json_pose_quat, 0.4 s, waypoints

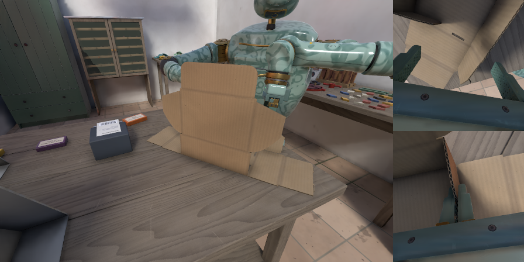R 627 -100 36, 62 7 -79, 12 -99 0, 2. L 519 128 112, 22 -2 -98, -93 -32 -20, 110. Base. Camera 1064 240 365, -72 -50 -48, -57 82 -1
{"right": {"position": [0.627, -0.100, 0.036], "rotation": [0.017, -0.943, -0.057, -0.327], "gripper": 0.002}, "left": {"position": [0.519, 0.128, 0.112], "rotation": [0.057, -0.807, 0.580, -0.095], "gripper": 0.110}, "base": [0.000, 0.000, 0.000]}

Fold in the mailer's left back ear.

{"right": {"position": [0.627, -0.100, 0.027], "rotation": [0.017, -0.946, -0.059, -0.317], "gripper": 0.000}, "left": {"position": [0.514, 0.117, 0.086], "rotation": [0.072, -0.754, 0.650, -0.066]}, "base": [0.000, 0.000, 0.001]}
